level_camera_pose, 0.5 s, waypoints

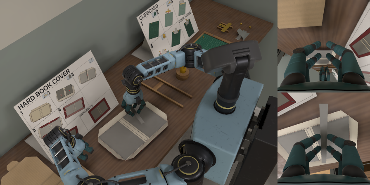R -25 1143 945, -1 100 1, 85 0 52, 14, tips 19 -15 131, 19 15 131, -19 15 131, -19 -15 131. L -218 1139 728, 32 88 34, -73 0 68, 12, tips 19 14 131, 19 -14 131, -19 -14 131, -19 14 131. Base. Camera 1205, 0 74 68, 100 0 0
R494786486499600501585500552014t500500500i500500500m500500500r500500500 L445785432532588534427500568012t500500500i500500500m500500500r500500500 B500500500

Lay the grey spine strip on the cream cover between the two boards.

R494791469500600500568500573011t500501499i500498499m500497499r500502499
